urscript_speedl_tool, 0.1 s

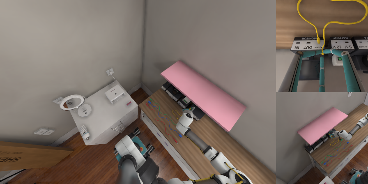R 518 915 274, 55 70 46, -27 -37 89, 14, tips 0 -5 198, 8 7 198, -21 12 200. Base. Camera 1759, 0 88 47, 100 1 0

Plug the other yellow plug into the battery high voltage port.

speedl(in_tool([0.000, 0.000, 0.000, 0.00, 0.00, 0.00]), a=5)
rq_move(255)
set_thumb([0.000, 0.000, 0.000])
set_index([0.000, 0.000, 0.000])
set_middle([0.000, 0.000, 0.000])
set_base([0.000, 0.000, 0.00])
